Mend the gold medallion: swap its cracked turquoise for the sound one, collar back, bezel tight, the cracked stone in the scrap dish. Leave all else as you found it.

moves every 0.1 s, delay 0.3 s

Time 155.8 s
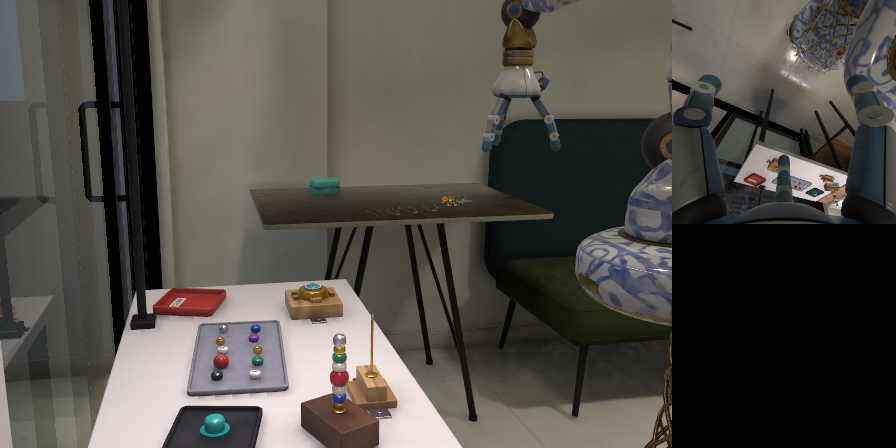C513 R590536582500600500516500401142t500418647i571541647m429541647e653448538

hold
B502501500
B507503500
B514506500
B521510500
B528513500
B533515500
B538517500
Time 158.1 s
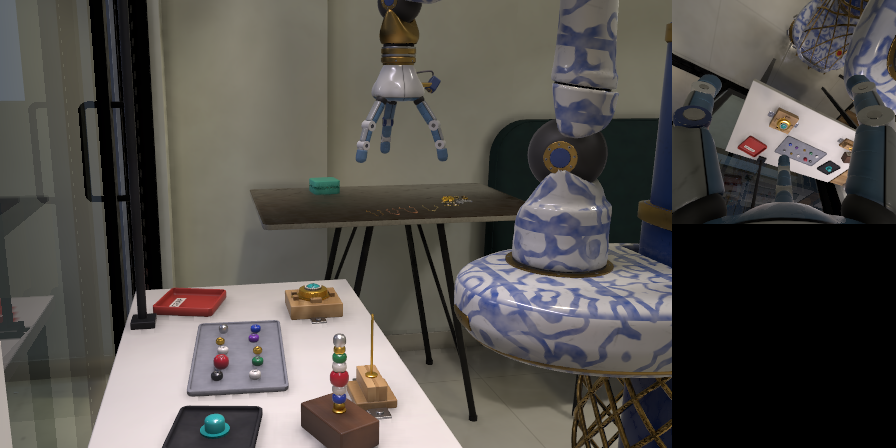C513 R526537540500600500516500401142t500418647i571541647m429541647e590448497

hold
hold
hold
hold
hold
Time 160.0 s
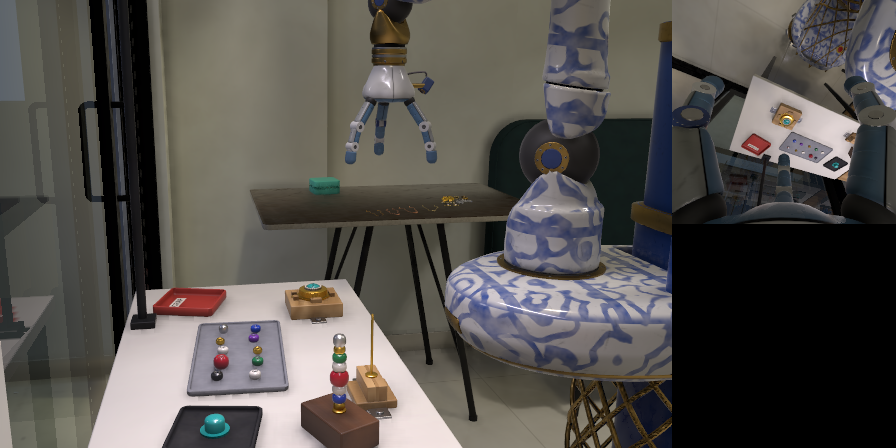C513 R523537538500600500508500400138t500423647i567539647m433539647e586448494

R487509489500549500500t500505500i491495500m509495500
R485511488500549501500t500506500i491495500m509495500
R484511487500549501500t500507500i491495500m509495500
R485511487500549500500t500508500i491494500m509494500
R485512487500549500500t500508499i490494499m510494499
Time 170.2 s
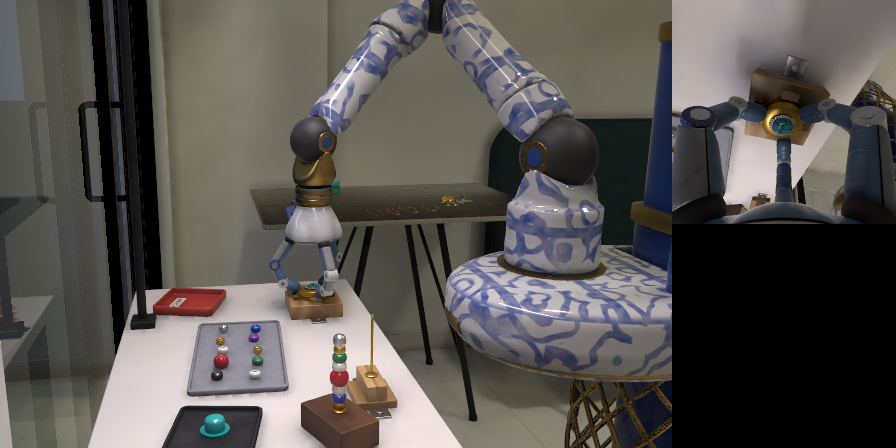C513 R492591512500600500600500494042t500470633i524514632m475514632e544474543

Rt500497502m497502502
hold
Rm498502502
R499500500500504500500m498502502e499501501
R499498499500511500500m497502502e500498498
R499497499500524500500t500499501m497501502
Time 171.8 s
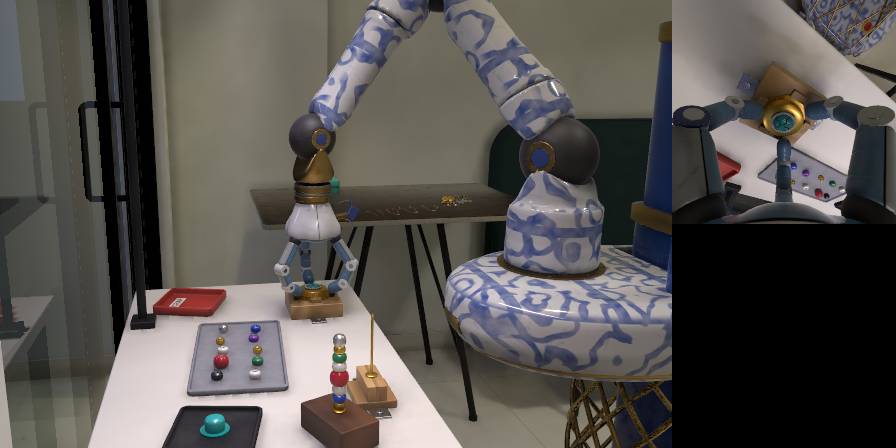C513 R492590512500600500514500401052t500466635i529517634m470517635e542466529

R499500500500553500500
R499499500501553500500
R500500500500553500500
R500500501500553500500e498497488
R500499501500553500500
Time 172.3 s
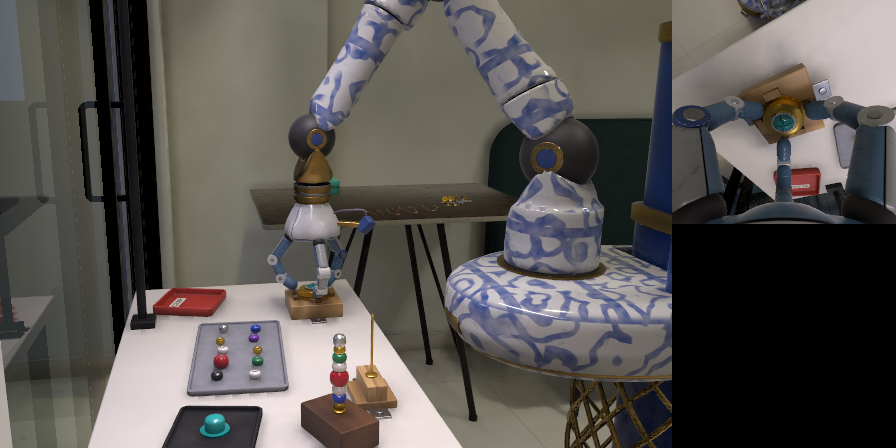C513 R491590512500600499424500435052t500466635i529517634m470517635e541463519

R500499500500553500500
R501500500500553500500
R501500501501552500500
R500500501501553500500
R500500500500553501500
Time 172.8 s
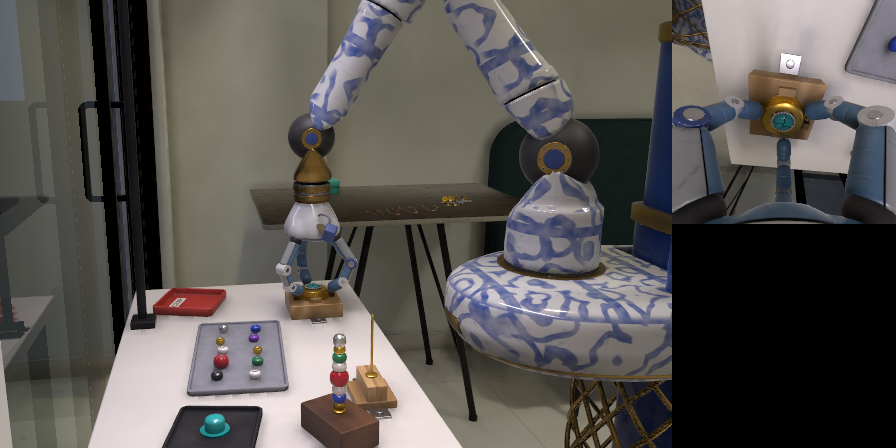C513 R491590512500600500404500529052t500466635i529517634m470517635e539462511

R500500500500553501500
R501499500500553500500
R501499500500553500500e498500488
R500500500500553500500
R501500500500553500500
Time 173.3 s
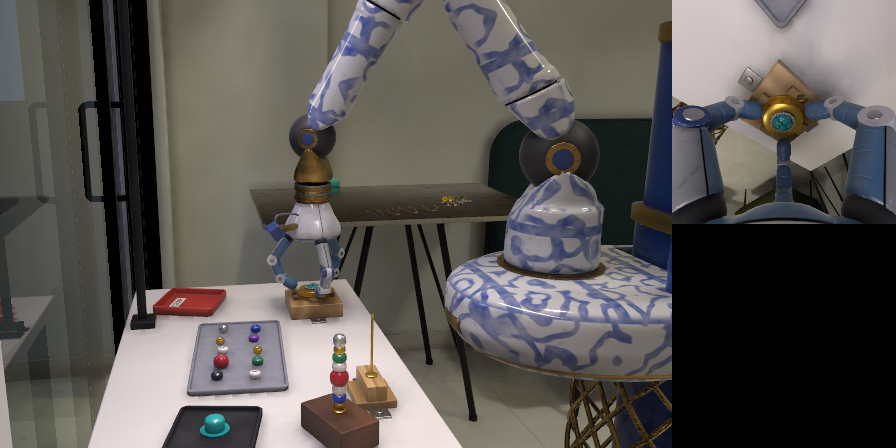C513 R491590513500600500473500596052t500466635i529517634m470517635e538461503

R501500499501552500500
R501500500501552500500
R500500500500553500500
R500500499500553500500
R500500499500548500500e498502488
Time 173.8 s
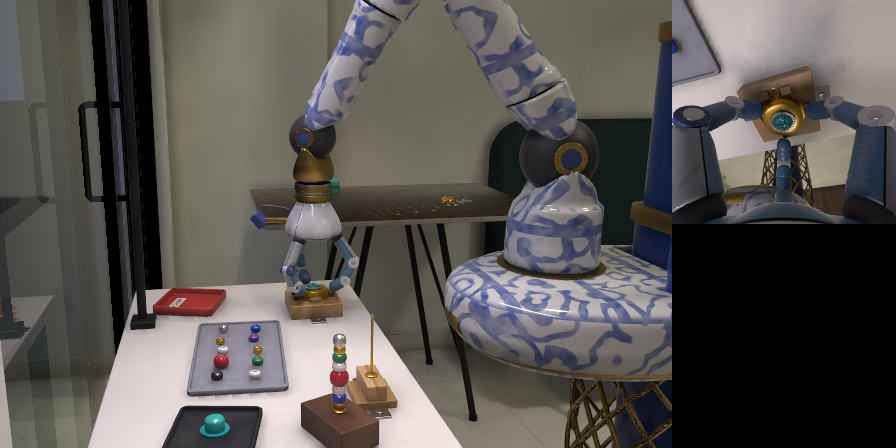C513 R492590512500600500566500575052t500466635i529517634m470517635e536462496

R500499500501539500500
R500500501501529500500
R500502499500519500500
R500504500500510500500
R500505500
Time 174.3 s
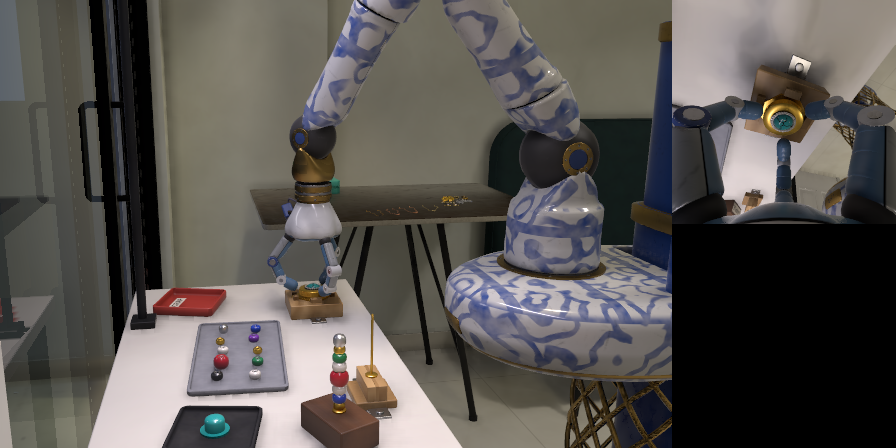C513 R492590512500600500600500494052t500466635i529517634m470517635e535463488

R500504500
R501503500500500500500
hold
Rm500500501
hold
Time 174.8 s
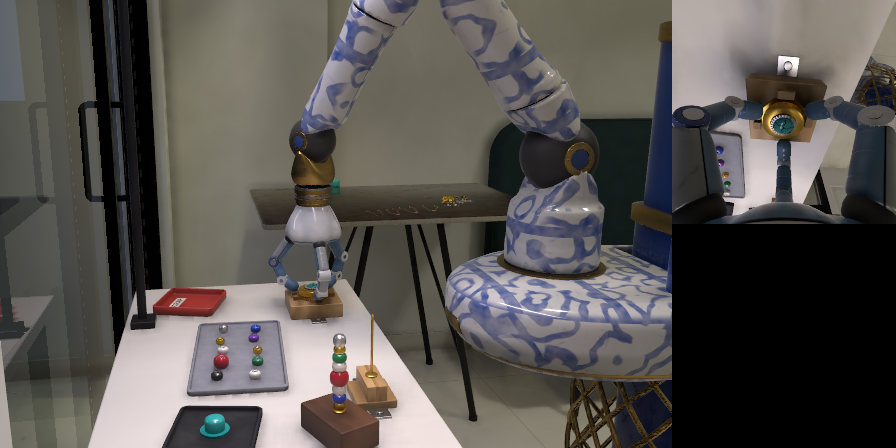C513 R492592512500600500597500476051t500467634i529517634m471517634e533464487

Rt500505499i495497498m505497499
hold
hold
Rt500498501i496497500m505498500
R500501500t500500501i496498498m504498498
Rt500507498i488493494m512494494
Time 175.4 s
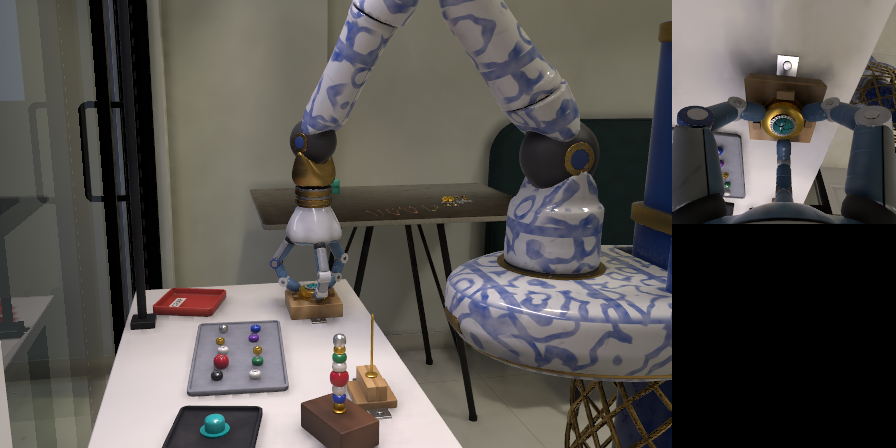C513 R492592512500600500597500475044t500470633i526515633m474515633e533464487

Rt500514494i482490488m518490488
Rt500515493i481489487m520489487
R500500500500496500500m518489488
R500499500500491500500
R500498501500484500500i482488488
R500499501500476500500
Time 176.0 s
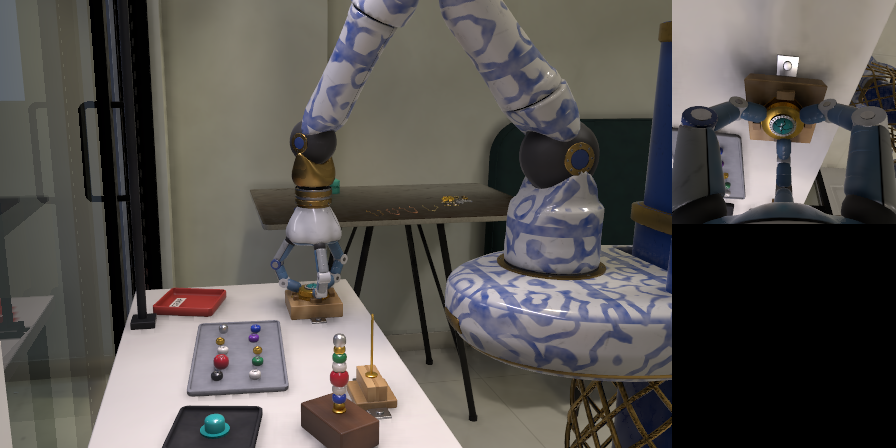C513 R492592512500600500597500476039t500471633i523514632m477513631e533464487

R500499501500466500500
R500499501500456500500
R499499500500449499500
R499500500500447499500
R500500500500447500500e504497519
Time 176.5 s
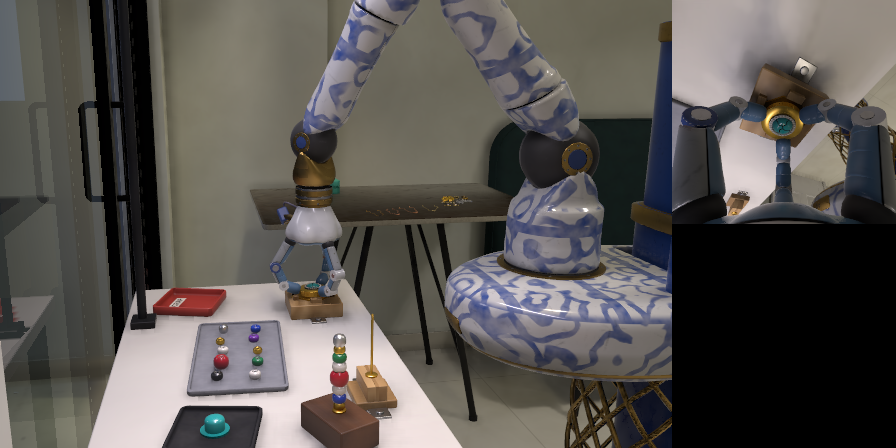C513 R492592512500600500598500521039t500471633i523514632m476513631e534463490

R500500500500448500500
R500500500500448500500
R499500500499447500500
R500500500499448499500
R500500500500448499500
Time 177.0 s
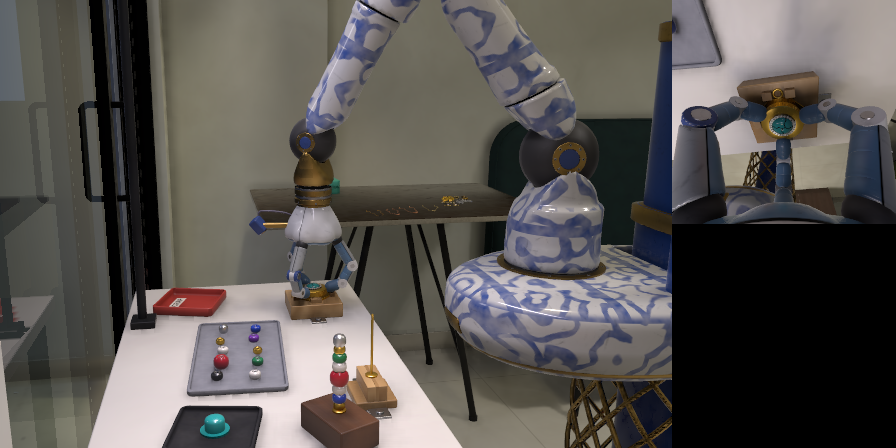C513 R492592512500600501536499593039t500471633i523514632m476513631e536462498

R500500500500448500500
R500500500500447500500t500514492i483487488m518490489
R500500500500448500500
R500500499500448500500
R500500499500448499500
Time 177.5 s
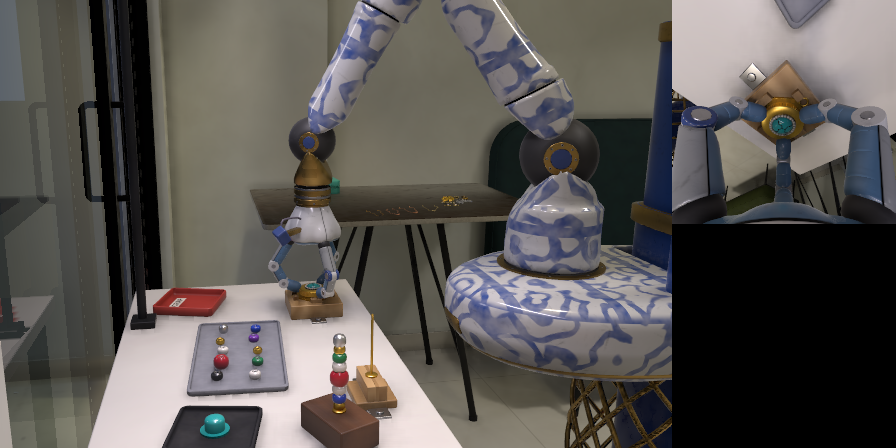C513 R491592512500600500434500575039t500471633i523514632m477513631e537462507

R500500499500447499500e503503518
R500500500500447500500
R501500500500448500500
R501501499500448499500
R501501500500448499500
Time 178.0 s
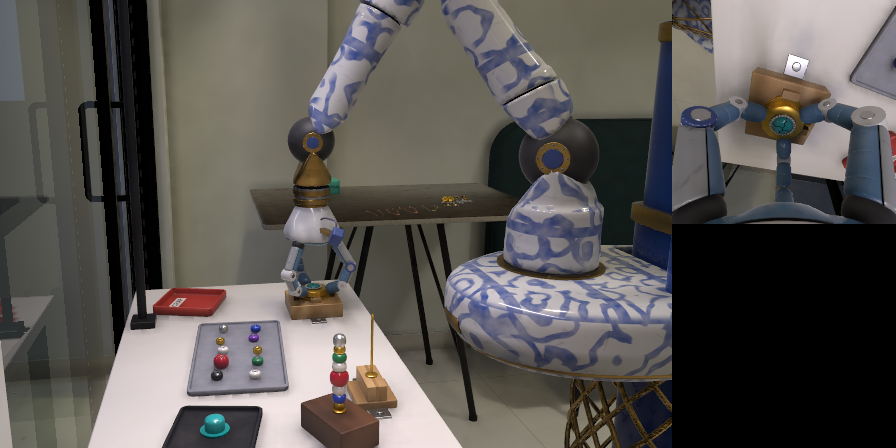C513 R491592512500600500400500496039t500471633i523514632m477513631e539463514

R501500500499448500500
R501500500500447500500
R501501500500447500500e503507519
R501501500500448500500
R501501501500448500500
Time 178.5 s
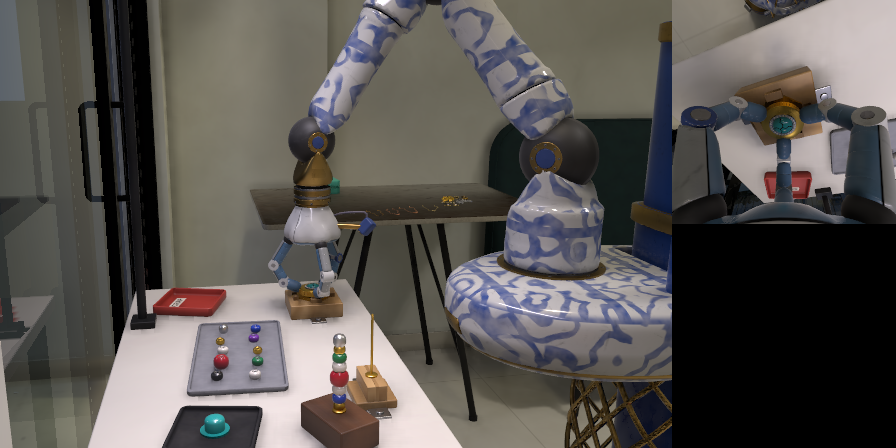C513 R491591512500600500448500415039t500471633i523514632m477513632e540465522

R501501500500448500500m517489489
R500501501500448499500
R500501501500447499500e502511521
R500501501500447500500
R500501501500448500500
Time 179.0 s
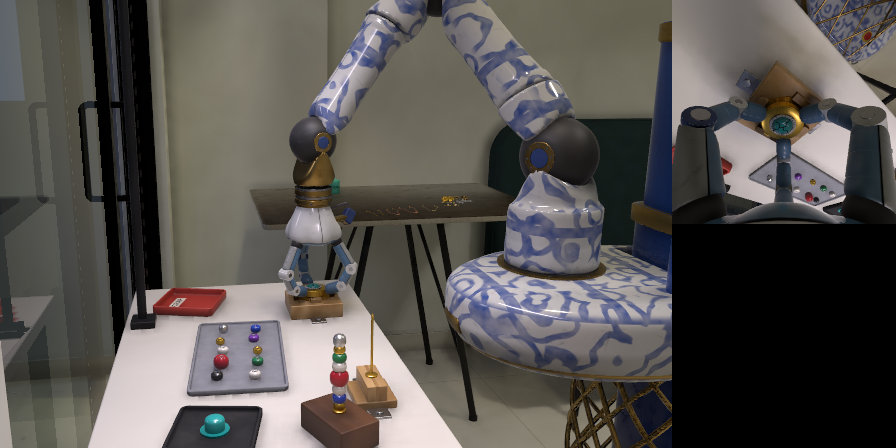C513 R492591512500600500542500409039t500471633i523513632m477513632e542468532

R500501500500454500500
R500501500499464500500i484486488e503511516
R500500500499477500500
R500499500500490500500
R500497500
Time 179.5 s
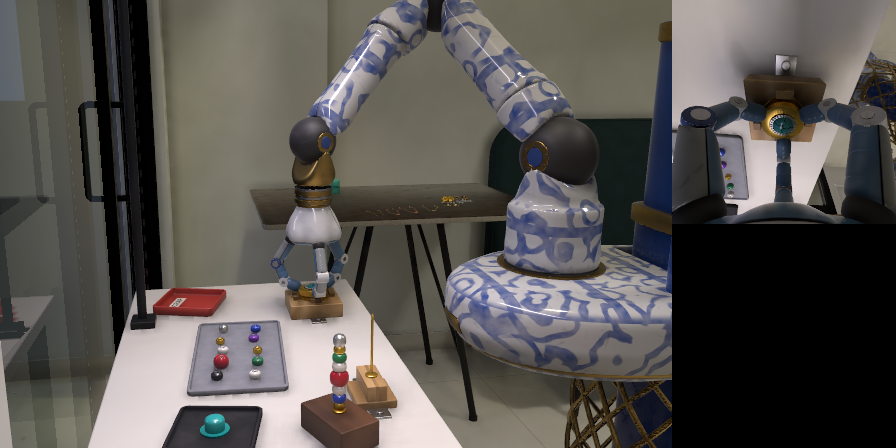C513 R492591512500600500598500479039t500470633i523513632m477513631e544474541

R500496500t500515492m516489490
R499497500
hold
hold
hold
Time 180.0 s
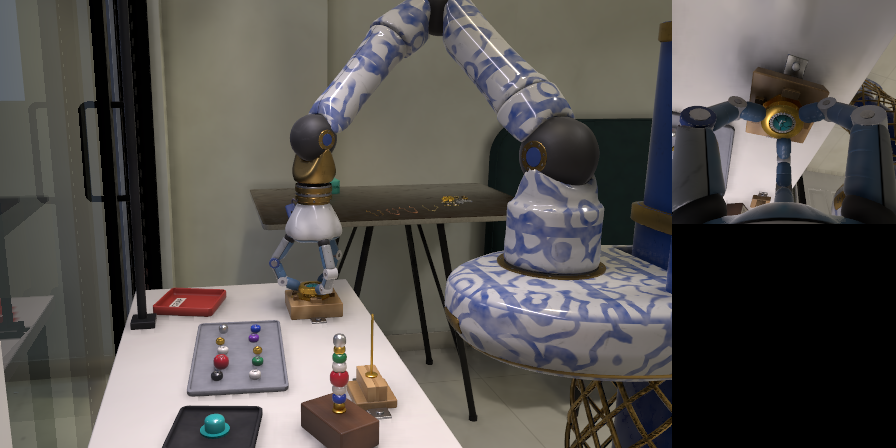C513 R492590512500600500600500493039t500470633i524512632m478513631e545475544

R501495500
R501490499
R502487492500501500500m515488490
R504488483500503500500
R508492469500505500500
R511497459500508500500
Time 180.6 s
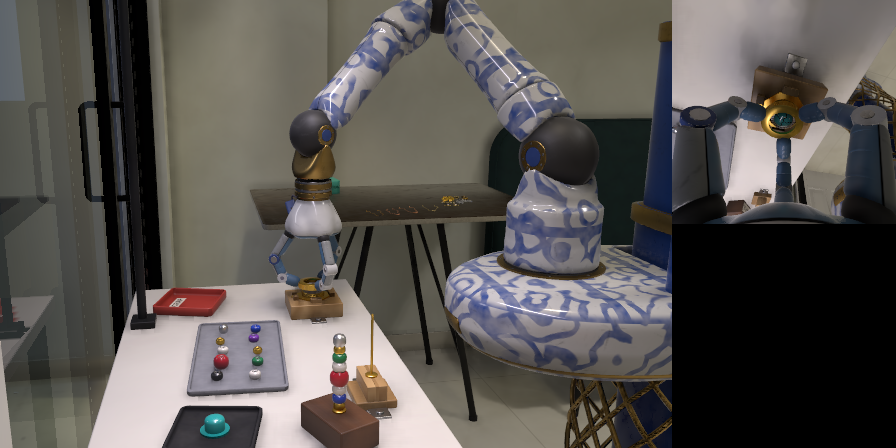C513 R492587512500600500600500493039t500470633i524512632m478513631e547473543

R512504453500509500500
R512510453499509500500
R511518459499508500500
R509525467500507500500
R505525480500505500500
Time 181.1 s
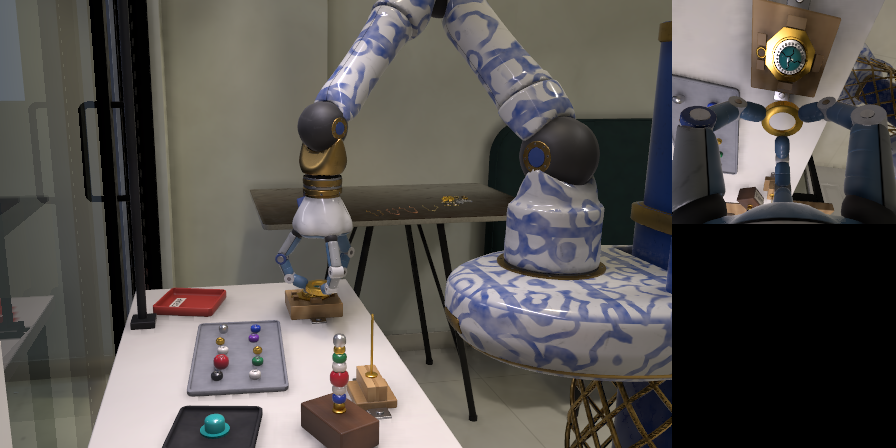C513 R496585494500600501598501482039t500470633i524512632m477511632e543468533

R503521492499503500500
R501515499e489510501
R500510500500500500500
R500506500t500516490i482489489m515491491
hold
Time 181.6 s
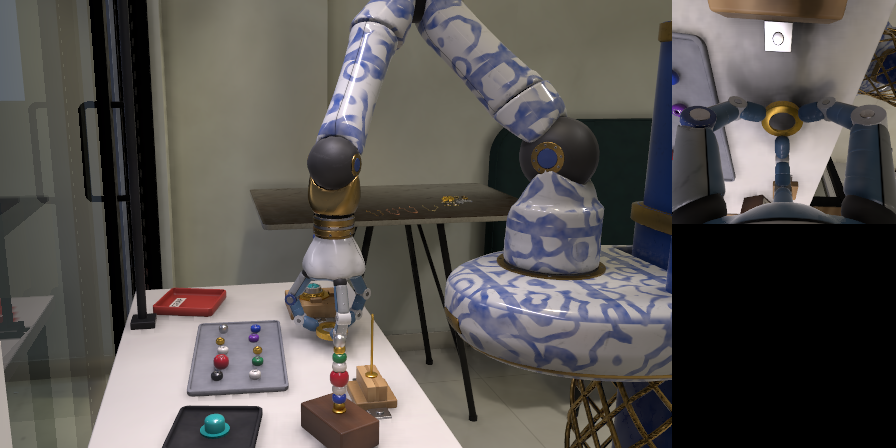C513 R500597480500600500596500471039t500470633i524512632m477511632e530472522

Rt500515493i479492488m518492490
hold
Rt500512495i484494492m514494493
Rt500504499i494497498m505498498
Rt500499500i500500501m500500501
Rt500499501i501500501m499500501
Rt500498502i502501500m498501501
R500502501t500499503m497501501
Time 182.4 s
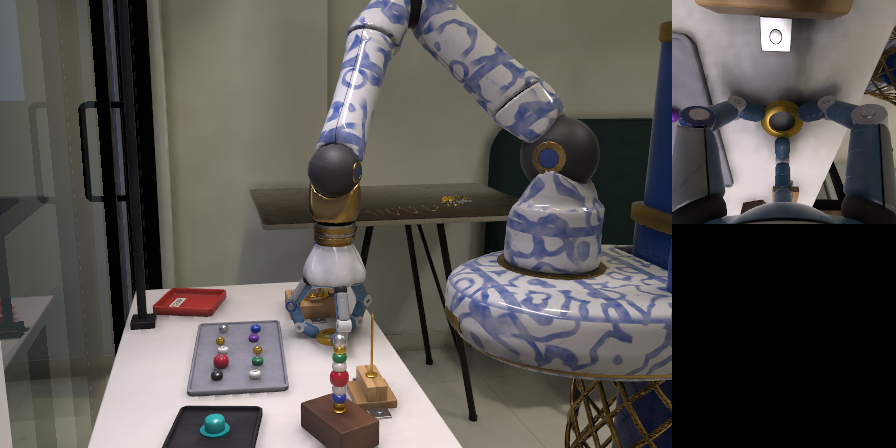C513 R500599480500600500596500471040t500469633i525511631m477511629e529474523

Ri501500499
Rt500498503m498501500
Rt500497503m499501500
Rt500496503
Rt500497501
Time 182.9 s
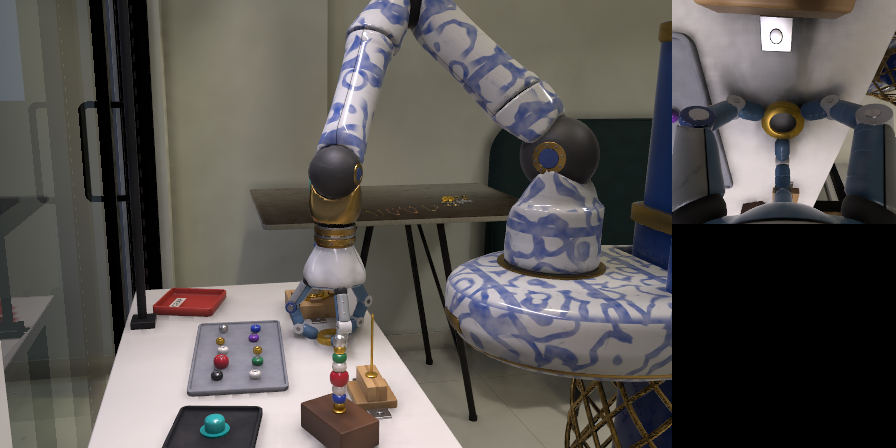C513 R500599480499600500596501471044t500468633i528512632m475512630e529473522

R500498501t500497500m501500500
R500493501t500497499
R499485502t500499500i501501502m499501502
R499478505t500501500i502503503m497503504
R496472516t500501501i501504503
R492470528m498503503
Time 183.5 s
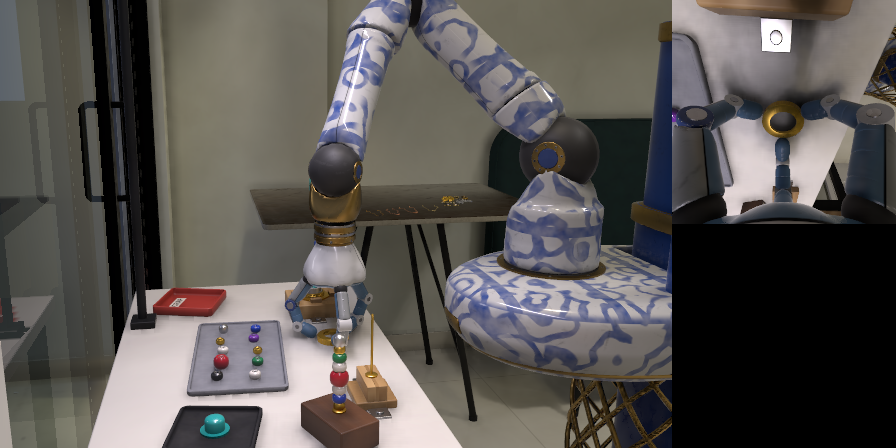C513 R500598480500600500596500471047t500466634i528512631m474513630e530473523

R489476540t500500501i500502501
R487484548m499501501
R487492550
R488499546e511510525
R491505534
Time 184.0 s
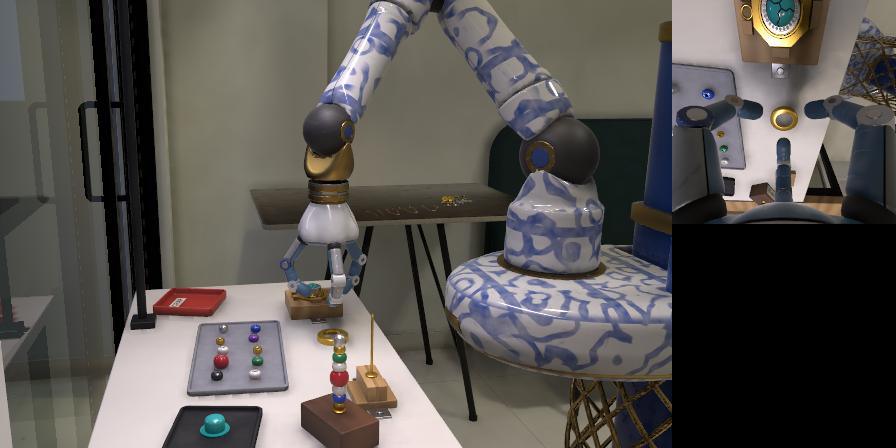C513 R497585491499600500596501471051t500466634i529516634m471516635e543467530

R494508521
R497506509
hold
hold
hold
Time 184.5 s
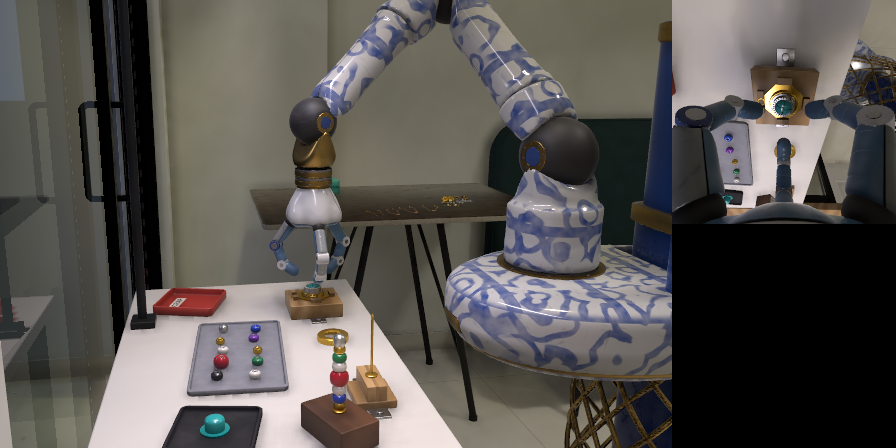C513 R492584512500600500596500471051t500466635i529516635m471516635e548471541

R501506500t500505498i496498498m504498498
R501512500
R500512500i496498498
R500509500i497499499m503499499
Ri497499500m503499500
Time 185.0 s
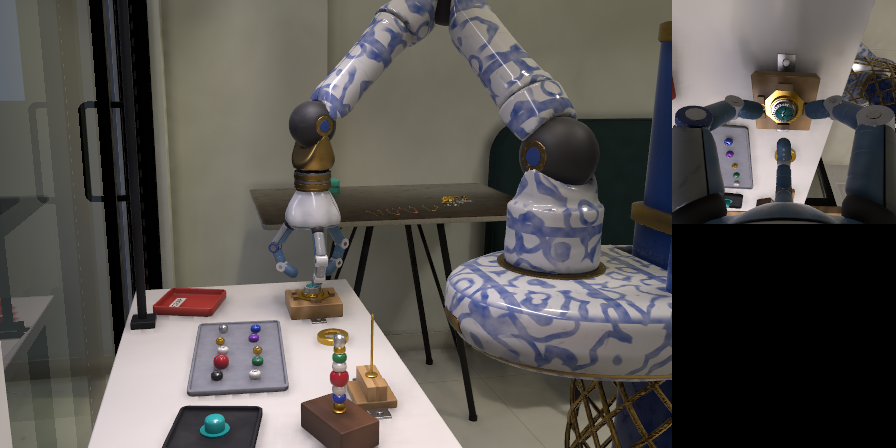C513 R492586512500600500596500471050t500467634i529516635m471516635e547471541

Rm502499500
R500500500t500504498i493496497m507496497
Rt500502500i499499500m501499500
Rt500503500i498499500m502498500
Rt500504501i497498501m503498501
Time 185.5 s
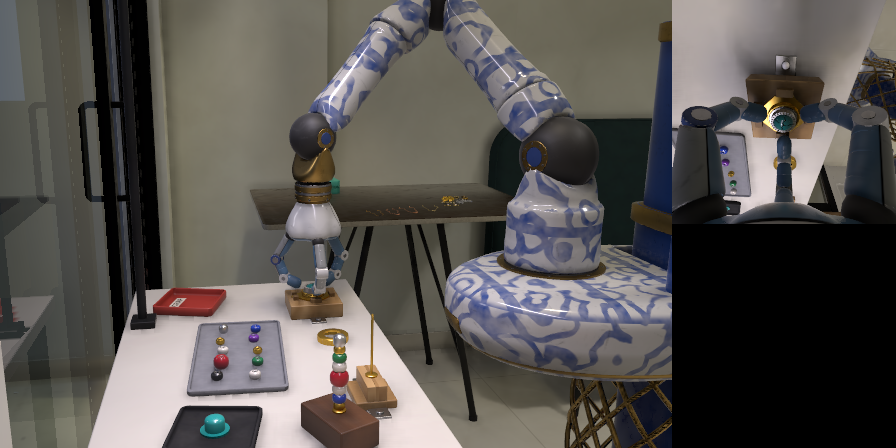C513 R492590512500600500596500471040t500471633i524514633m476514633e545473542

hold
Rt500504500i496498500m504498500
Rt500504500i496498500m504498500
Rt500504500i496498500m504498500
Rt500504500i496497500m504497500
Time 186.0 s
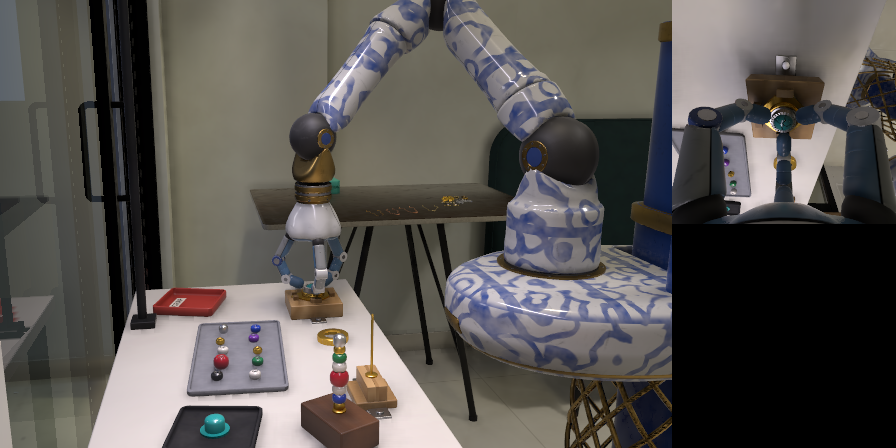C513 R492590512500600500596500471029t500476633i519511633m481511633e545473542

Rt500500498i498499498m502499498
Rt500502497i496497496m505497496
hold
R500500500t500502499i496498498
R500497500t500503499
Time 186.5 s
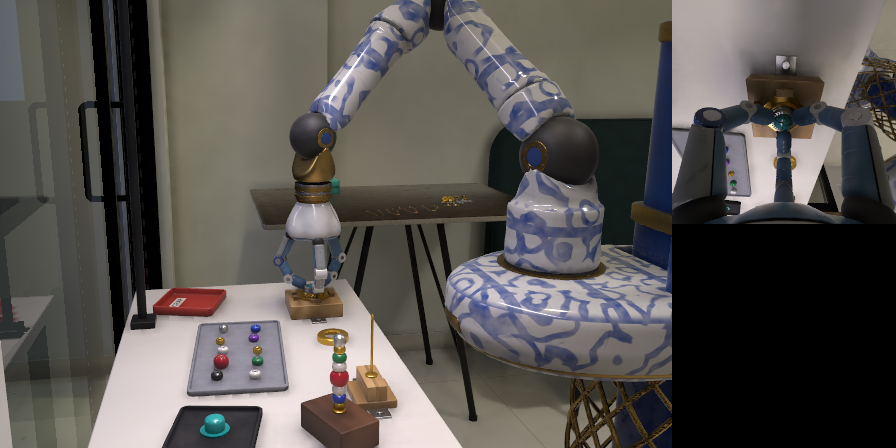C513 R492590512500600500596500471023t500480633i516509633m484509634e545473542

R500492500
R500487500
R497485502500501500500i496497497
R487487509500507500500
R476490517500513499500
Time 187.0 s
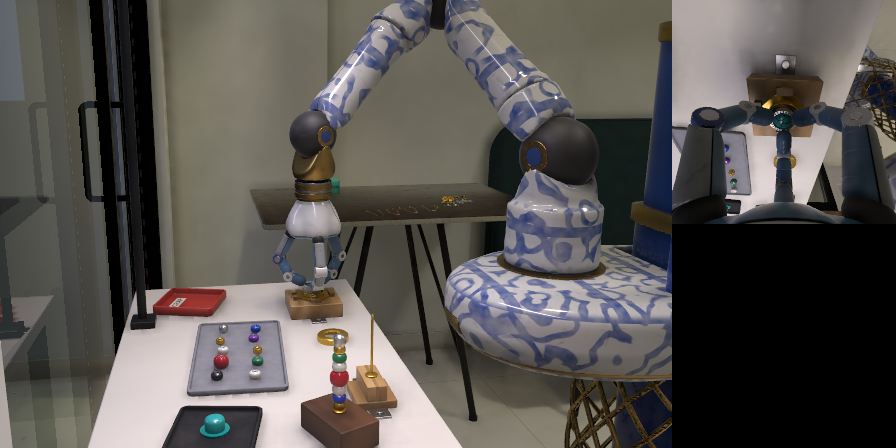C513 R492588512500600500596500471022t500479632i516509632m484509632e546472541

R466498525500517499500
R460506528500520500500
R462517526500521501500
R469525522501520501500
R481526514501514501500
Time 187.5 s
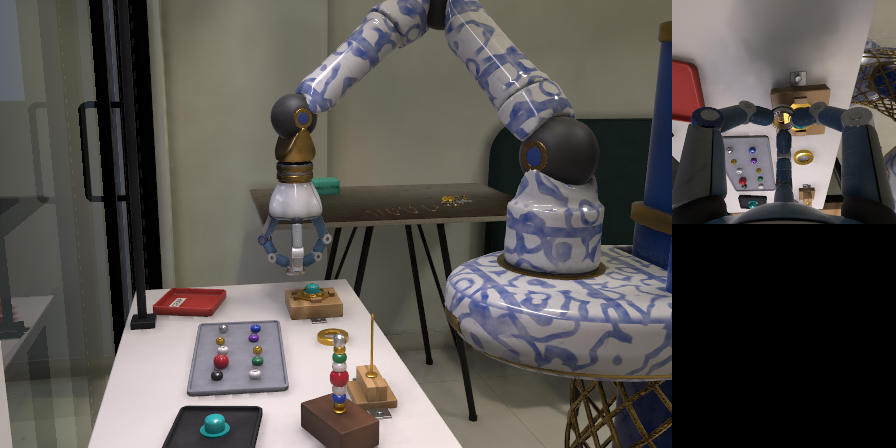C513 R482583519501600500590499456022t500479632i516509632m484509632e545474542

R492524506501507501500
R498518501501503501500
R499511501
R500505500
hold
